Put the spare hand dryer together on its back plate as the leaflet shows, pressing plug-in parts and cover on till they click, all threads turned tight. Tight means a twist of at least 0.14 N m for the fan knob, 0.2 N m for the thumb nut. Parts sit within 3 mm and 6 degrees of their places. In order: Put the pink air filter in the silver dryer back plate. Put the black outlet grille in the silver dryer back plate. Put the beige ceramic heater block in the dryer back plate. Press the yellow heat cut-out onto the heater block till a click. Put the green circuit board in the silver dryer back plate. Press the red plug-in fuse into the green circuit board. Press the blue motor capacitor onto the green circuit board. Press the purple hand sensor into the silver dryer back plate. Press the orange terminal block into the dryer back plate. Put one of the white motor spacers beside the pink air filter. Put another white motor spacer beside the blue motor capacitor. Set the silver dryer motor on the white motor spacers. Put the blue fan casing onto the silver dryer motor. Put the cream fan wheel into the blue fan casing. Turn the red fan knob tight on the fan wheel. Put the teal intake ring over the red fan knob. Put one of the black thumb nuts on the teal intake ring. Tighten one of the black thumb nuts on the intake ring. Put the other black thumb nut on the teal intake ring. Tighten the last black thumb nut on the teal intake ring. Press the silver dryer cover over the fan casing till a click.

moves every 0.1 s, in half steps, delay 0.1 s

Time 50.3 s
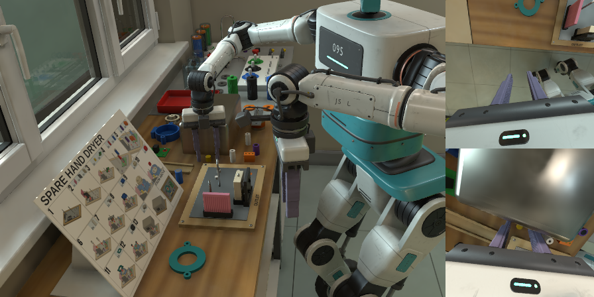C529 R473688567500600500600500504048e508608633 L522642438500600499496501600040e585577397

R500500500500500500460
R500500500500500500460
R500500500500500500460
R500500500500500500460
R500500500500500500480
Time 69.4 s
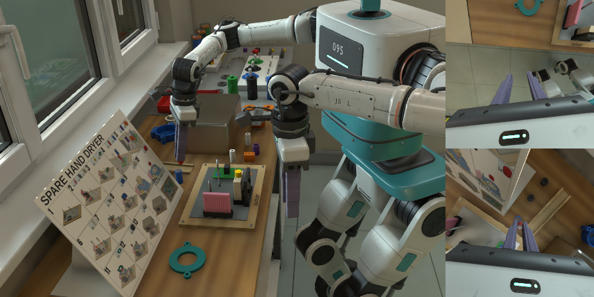C529 R459668540482598495470500596014e496601615 L522642438500600499496501600040e585577397

R600490496e507498518
R601490494
R601492494
R596494494
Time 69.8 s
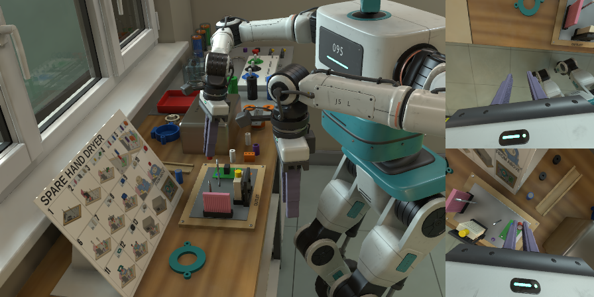C529 R479666539482598495470500595014e497601617 L522642438500600499496501600040e585577397

R580504496499498497500
R558514497
R533528499
R513538499
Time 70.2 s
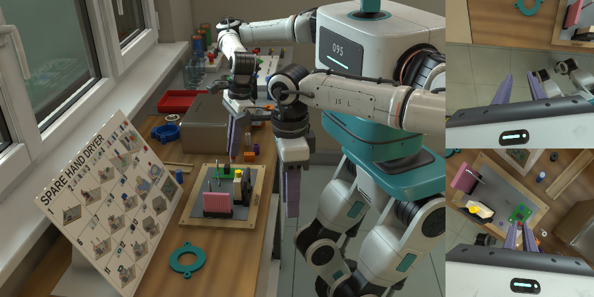C529 R495669539483598494469500595014e497603617 L522642438500600499496501600040e585577397

R503534499
R498520499
R500510500
hold
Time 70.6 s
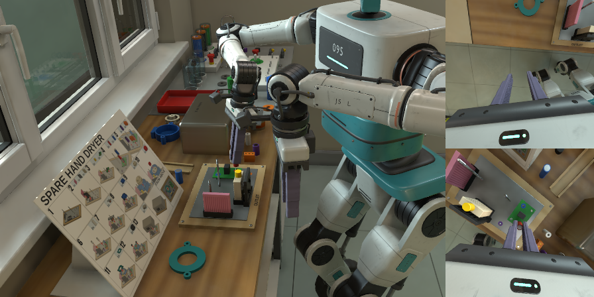C529 R495674538484598494469500595014e498605617 L522642438500600499496501600040e585577397

R500500500
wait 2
R498504499502504501500
R498510499502508501500
R500512500500512500500
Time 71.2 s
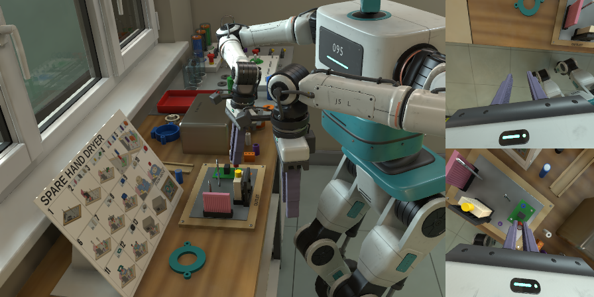C529 R495675538483598495471500596014e498606616 L522642438500600499496501600040e585577397

R500510500500516500500
R500508500500518500500
R500508500500518500500
R500508500500518500500
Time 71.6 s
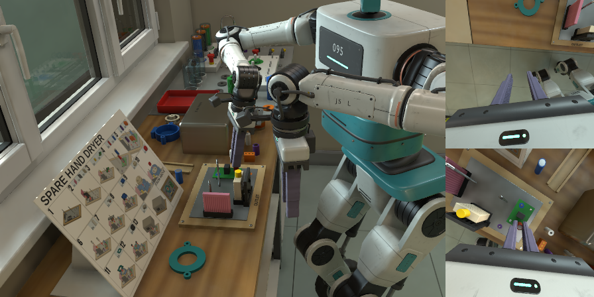C529 R495677538483598497483500599014e497608614 L522642438500600499496501600040e585577397

R500504500500516500500
R500502500500510500500
hold
hold
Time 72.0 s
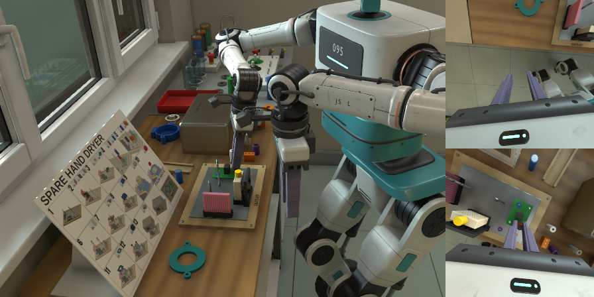C529 R495678538483598499492499600014e497608614 L522642438500600499496501600040e585577397

R500508500
R500514500
R500520500
R500526500
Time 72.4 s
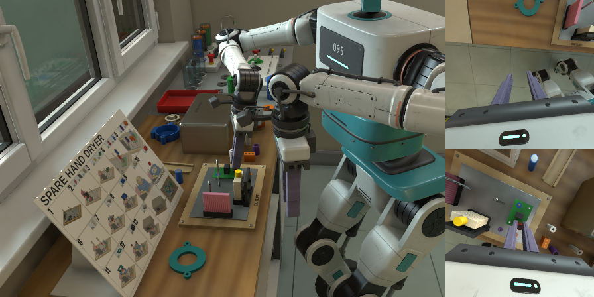C529 R495678538482598499492500600014e497609614 L522642438500600499496501600040e585577397

R500526500
hold
hold
R500514500
R500502500500500500512
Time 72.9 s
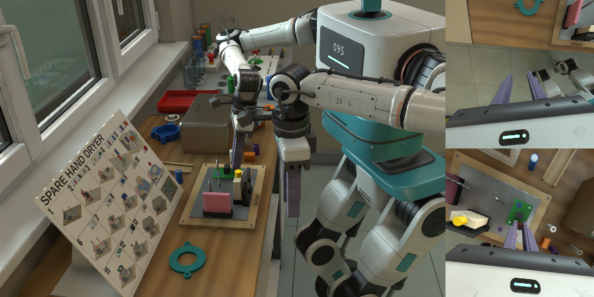C529 R495678538482598499492499600014e497609614 L523642438500600499496501600040e585577397

R500500500
hold
hold
R500498500
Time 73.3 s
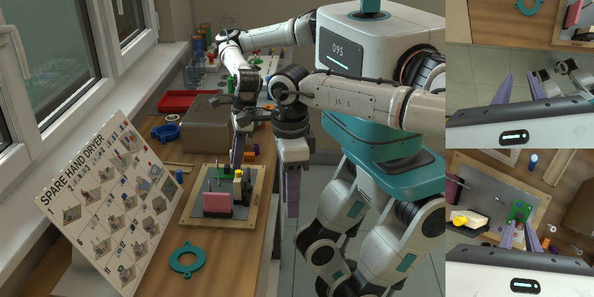C529 R495678538482598499492499600026e497609613 L522642438500600499496501600040e585577397

R500490500
R500478500
R498462499
R494450499501500498500
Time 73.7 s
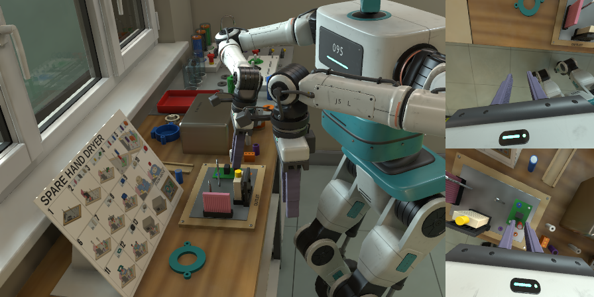C529 R495674538482598499492500600026e497606614 L522642438500600499496501600040e585577397

R476452500500496496500
R456464500501494494525
R430478500501490492500
R410490500502486490500
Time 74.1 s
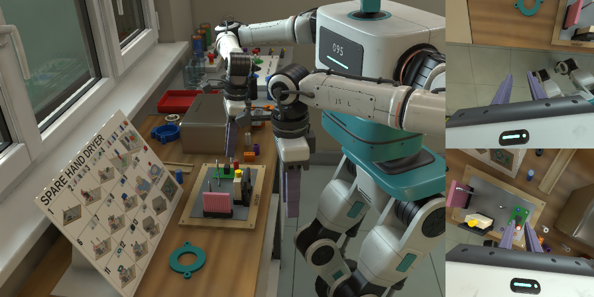C529 R490666538485599499490500599026e496602614 L522642438500600499496501600040e585577397

R402496499502484490500
R402500499502484490500
R402500499502486490500
R407502499501486492500
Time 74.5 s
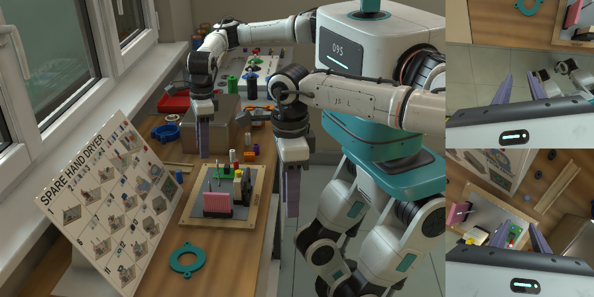C529 R466664538495600499478499597051e494600608 L522642438500600499496501600040e585577397

R426512498502488495500
R450526500502492496500
R474540500
R493546501
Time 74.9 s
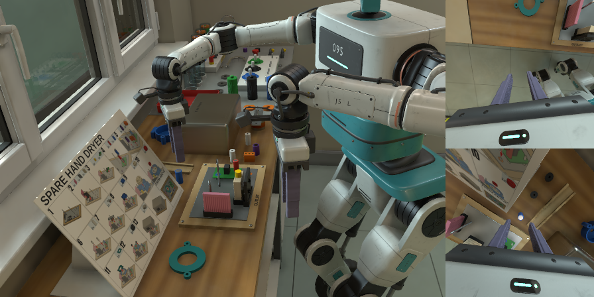C529 R452668538501600500470500596051e492602601 L522642438500600499496501600040e585577397

R500538500
R500524500
R501510498
hold
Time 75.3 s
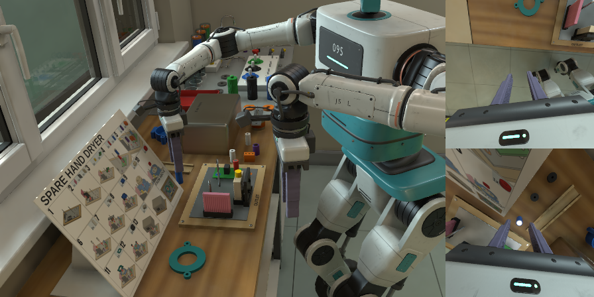C529 R452675538500600500470500595051e493604601 L522642438500600499496501600040e585577397

R500500500
hold
R500502500
R500508500
R500518500
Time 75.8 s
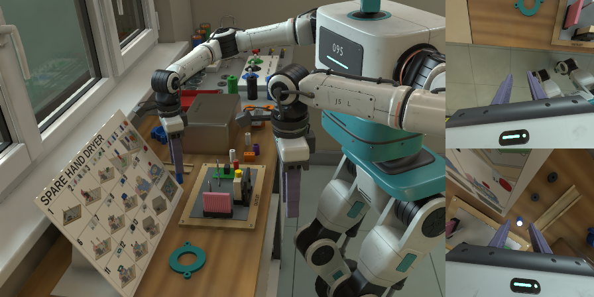C529 R452676538500600500470500596051e493605601 L522642438500600499496501600040e585577397

R500530500
R500536500
R498532499
R500524500
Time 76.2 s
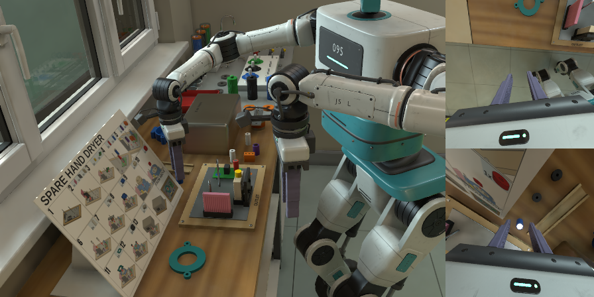C529 R452683538500600500470500595051e493608600 L522642438500600499496501600040e585577397

R500512500
hold
hold
R500500500500500500460
R500500500500500500460
R500500500500500500460
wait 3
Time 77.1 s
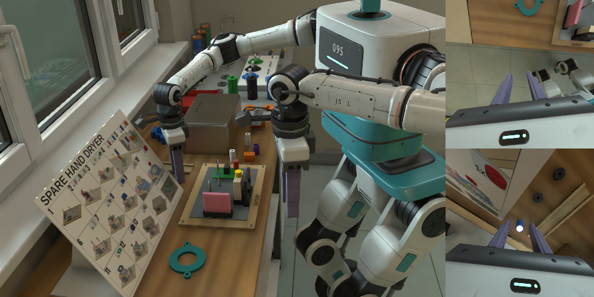C529 R452684538500600500470500595051e493608600 L522642438500600499496501600040e585577397

hold
R500500500500500500461
hold
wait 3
R500490500
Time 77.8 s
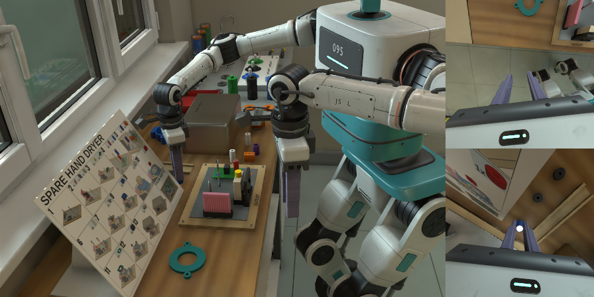C529 R452684538500600500470500595020e493608600 L522642438500600499496501600040e585577397

R503478499
R513464499500496500500
R529454498500492500500
R554452495500486500500
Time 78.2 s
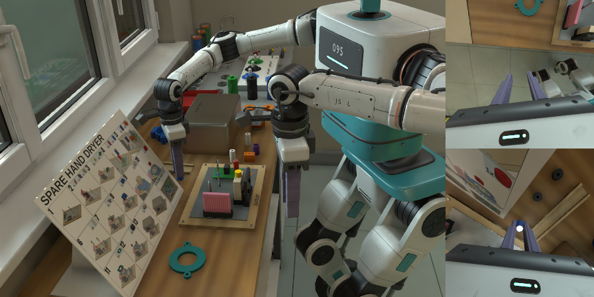C529 R454678538499600500468500595020e493605603 L522642438500600499496501600040e585577397

R576456492501480498500
R589458491501476498500
R591462492501474498500
R576478492499478497500e503486514
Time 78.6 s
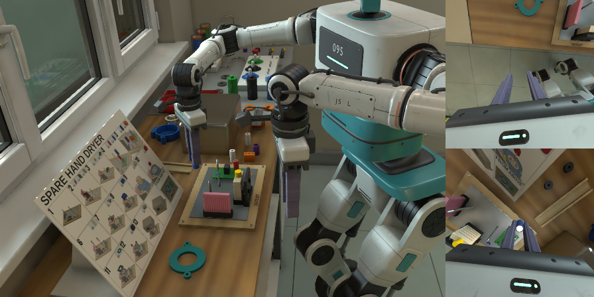C529 R471669536499600500454499589020e494602608 L522642438500600499496501600040e585577397

R557496494499484497500
R532518497501492498500
R513534499
R503532499
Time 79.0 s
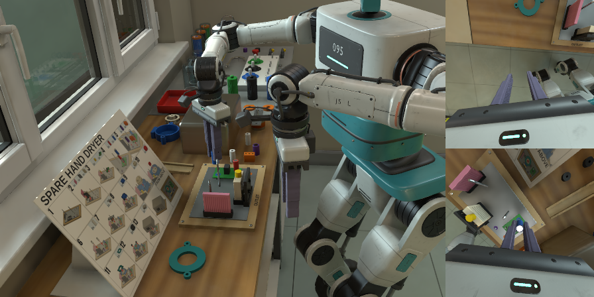C529 R481669535499600500445500584020e494603609 L522642438500600499496501600040e585577397

R499520497
R500510500
hold
hold
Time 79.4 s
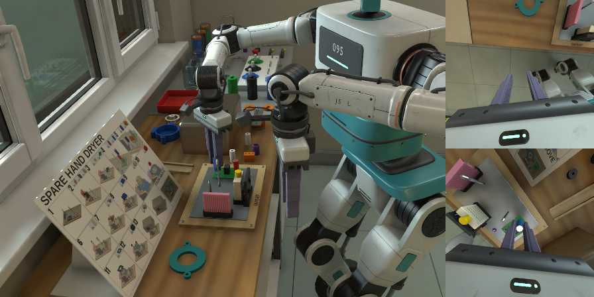C529 R481673535500600500445500584020e495604609 L522642438500600499496501600040e585577397

hold
R501506498500502500500
R501512498498506499500
R501512498497512501500
R500510500499518502500
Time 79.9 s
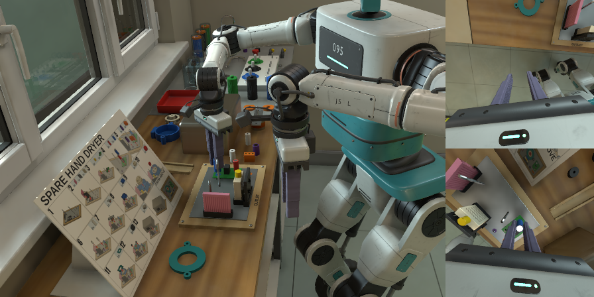C529 R481675535500600499448500586020e495605609 L522642438500600499496501600040e585577397

R500508500500518500500
R502508501501518498500
R502510501500518500500
R502512501500516500500
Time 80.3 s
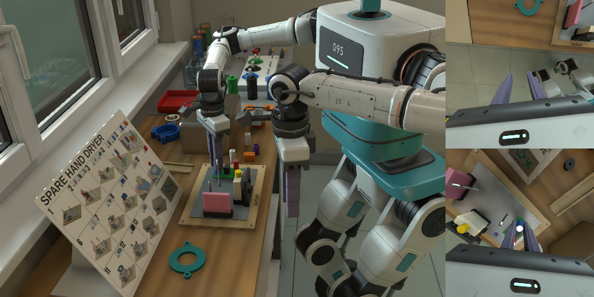C529 R481676535499600499461500592020e495606609 L522642438500600499496501600040e585577397

R502510501501510498500
R502508501501504498500
hold
hold
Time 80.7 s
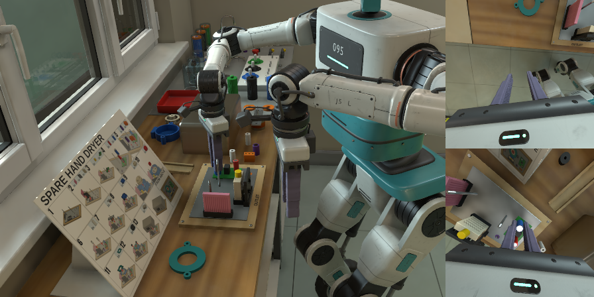C529 R481676535499600500467500594020e495606609 L522642438500600499496501600040e585577397

R502514501
R502520501
R502526501
R502526501
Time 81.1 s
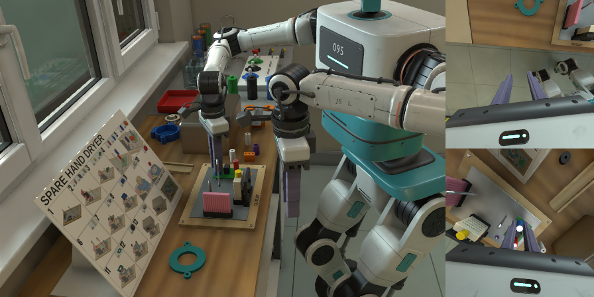C529 R481678535499600500467500594020e495606609 L522642438500600499496501600040e585577397

R502524501
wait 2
R502512501
R502504501500500500512
R502500501
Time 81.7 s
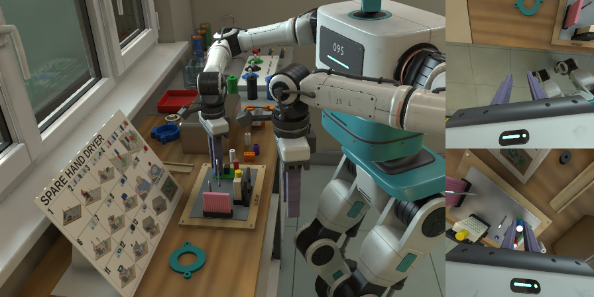C529 R481678535499600500467500594020e495607609 L522642438500600499496501600040e585577397

hold
hold
hold
hold
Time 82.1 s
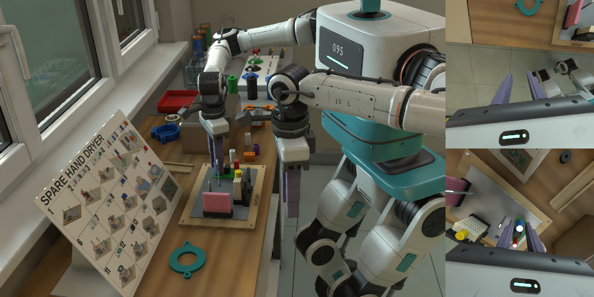C529 R482678535499600500467500594032e495607609 L522642438500600499496501600040e585577397

R500498500
R500490500
R500478500
R500460500
R500444500
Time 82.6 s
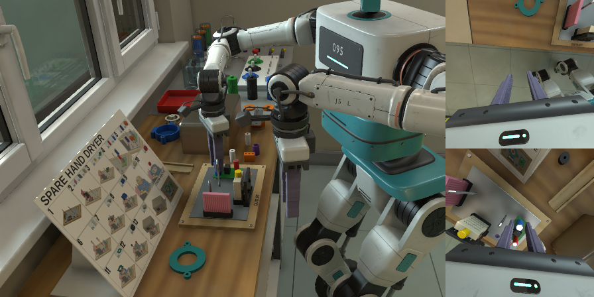C529 R482675535499600500467500594032e495606609 L522642438500600499496501600040e585577397

R498434499
R502434501501500498521
R510448511501498498500
R520466524502496496500
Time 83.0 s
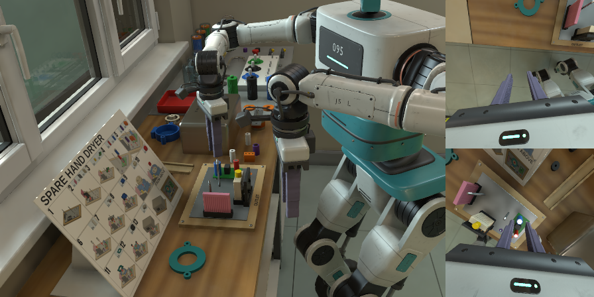C529 R482660535499600500466500594033e494599610 L522642438500600499496501600040e585577397

R537498545502492495500
R552524562504488491500
R561540575505488489500
R564544578505488489500
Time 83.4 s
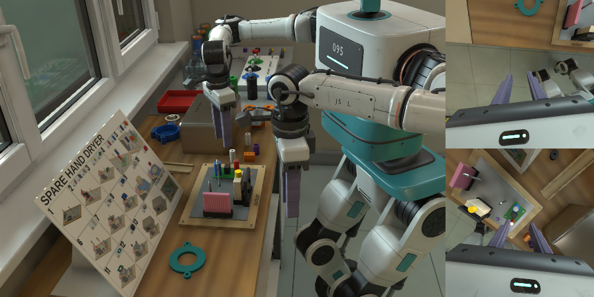C529 R491661546504600502460500592053e499600621 L522642438500600499496501600040e585577397

R565546576505486489500
R563544576505486489500
R559542574506488492500
R555540568506490492500
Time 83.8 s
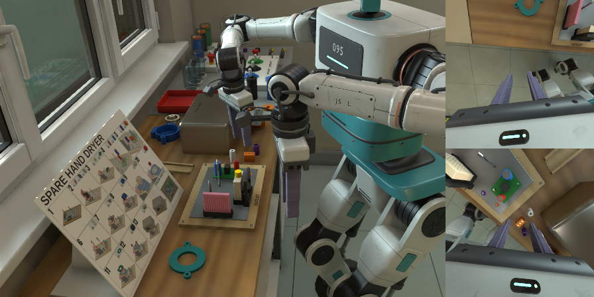C529 R505671563511599506451500587053e509603635 L522642438500600500496500600040e585577397

R540530548503492493500
R523518527502494495500
R510508513
hold
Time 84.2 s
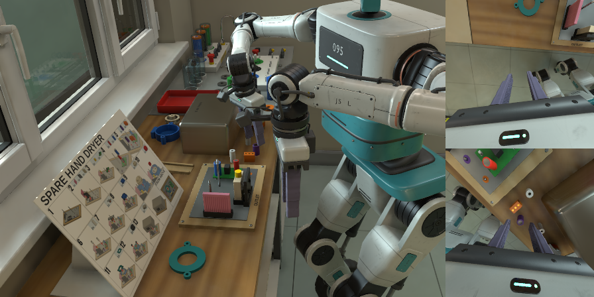C529 R513677573515599509446501584053e514604641 L522642438500600499496501600040e585577397

R500500500
hold
R500502500
R498508499
R498516499
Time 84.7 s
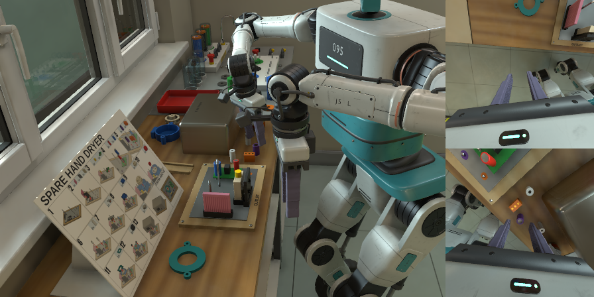C529 R513677573515598509446500584053e514604641 L522642438500600499496501600040e585577397

R498526499
R501532498e497504497
R501528498
R498520499
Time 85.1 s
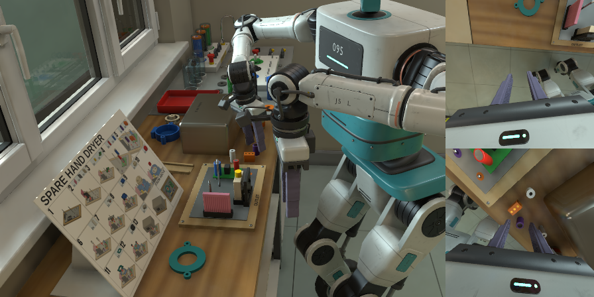C529 R513683573515598509446500584053e514605640 L522642438500600499496501600040e585577397

R500512500
hold
hold
R499500502500500500460
hold
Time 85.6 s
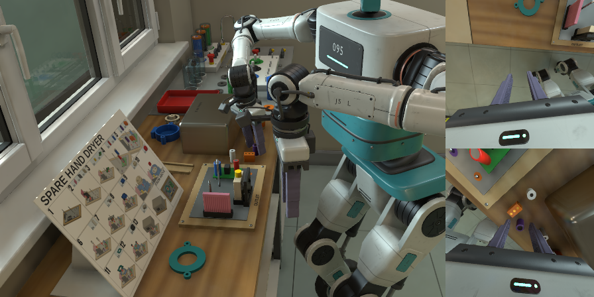C529 R513685573515598509446500584053e513606640 L522642438500600499496501600040e585577397

R500500500
hold
hold
hold
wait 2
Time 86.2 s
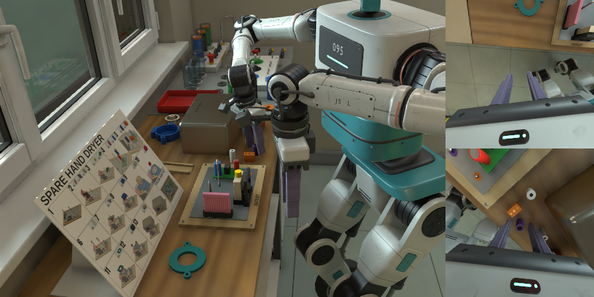C529 R513685573515598509446500584027e513606640 L522642438500600499496501600040e585577397

hold
hold
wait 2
R500490500
R500478500500502500500
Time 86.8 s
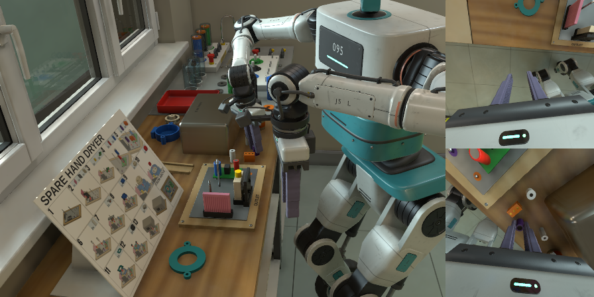C529 R513684572515598509446500584021e513605640 L522642438500600499496501600040e585577397

R500464496500504500500
R497452488500508500500
R494450465500520500500
R489456441500534500500
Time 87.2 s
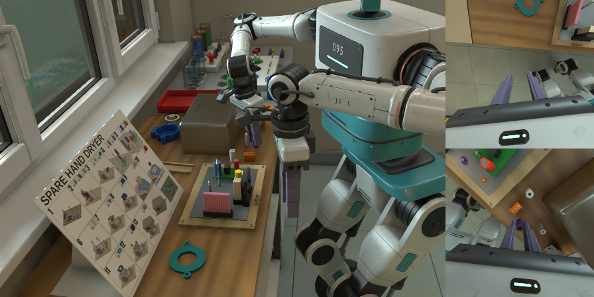C529 R512675569515599508454500589021e511603638 L522642438500600499496501600040e585577397

R486462422500548500500
R483466410500556500500
R481468404500558500500
R483468403498558499500e460492428
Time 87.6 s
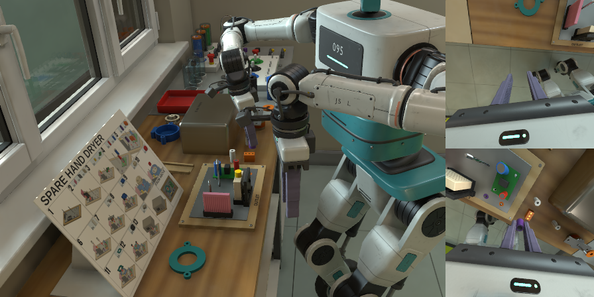C529 R508667550517598502492499600021e501604623 L522642438500600499496501600040e585577397

R483468403498558499500
R482470407499558502500
R483480418499550502500
R485492435497540501500
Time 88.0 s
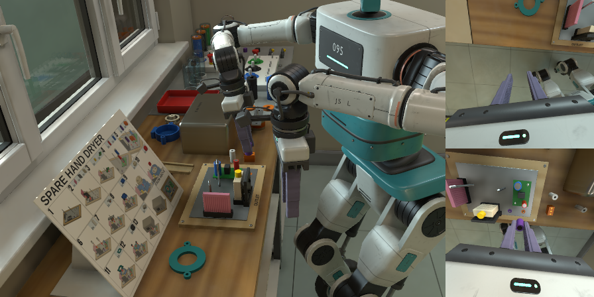C529 R505661530516599495533499594021e494602608 L522642438500600499496501600040e585577397

R492514459498526499500
R497534481498512499500
R500544496
R500548500
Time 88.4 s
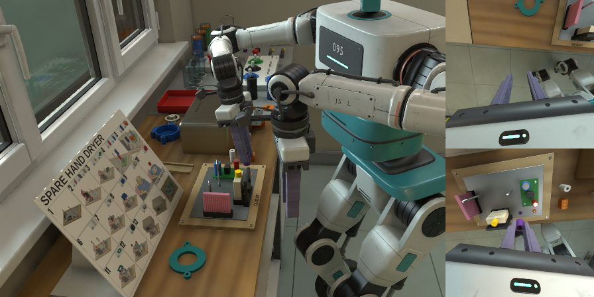C529 R504666524516598492544500590021e493605604 L522642438500600499496501600040e585577397

R499548502
R499544502
R500532500
R500520500
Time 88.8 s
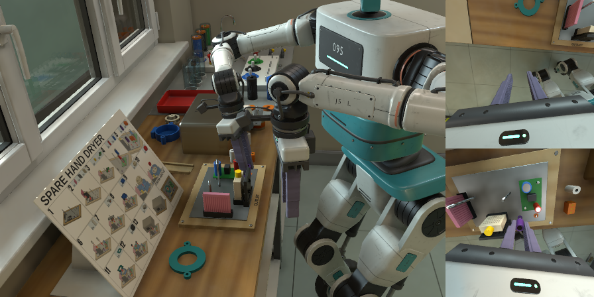C529 R503676524516598492544500590021e494609605 L522642438500600499496501600040e585577397

R500508500
hold
R500500500
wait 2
R500506500502504501500
R500510500502508501500
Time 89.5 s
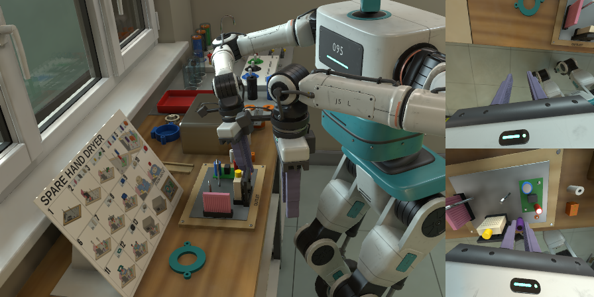C529 R503677524516598492544500590021e495610605 L522642438500600499496501600040e585577397

R501512498500514500500
R500510500500518500500
R500508500500518500500
R498506499500518500500
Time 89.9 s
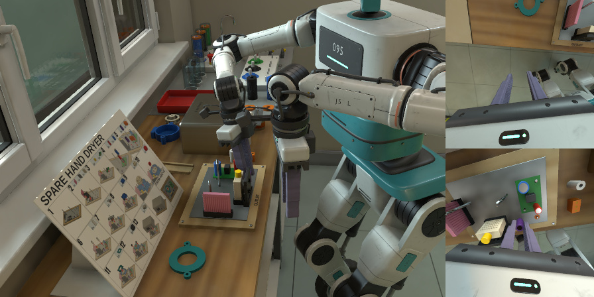C529 R503679524515599491554499584021e495611605 L522642438500600499496501600040e585577397

R498506499500518500500
R500506500500516500500
R500502500500510500500
hold
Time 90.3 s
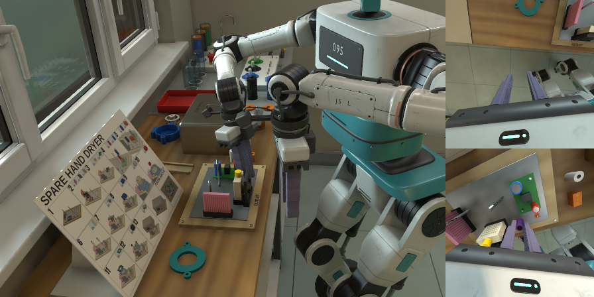C529 R503680524513599489564499577021e496612606 L522642438500600499496501600040e585577397

hold
R500508500
R500516500
R500522500
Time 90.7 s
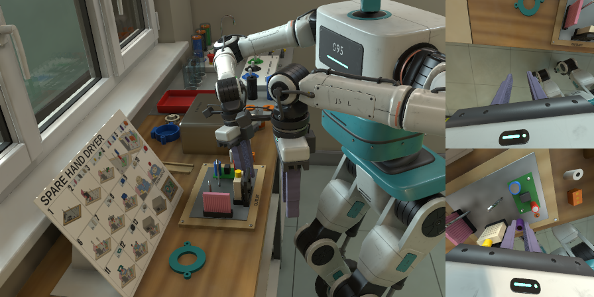C529 R503681524513599489565500576021e496612606 L522642438500600499496501600040e585577397

R500528500500500500500
R500528500
hold
hold
R500514500
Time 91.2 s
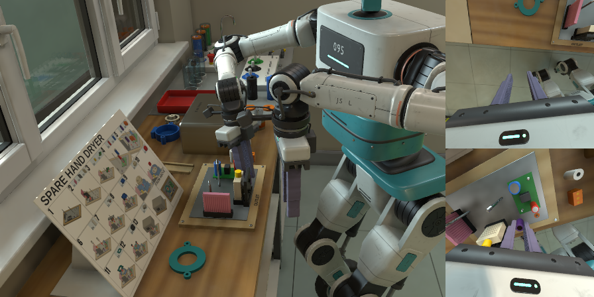C529 R503681524513598489564500576021e496612607 L523642438500600499496501600040e585577397

R500504500500500500512
R500500500
hold
hold
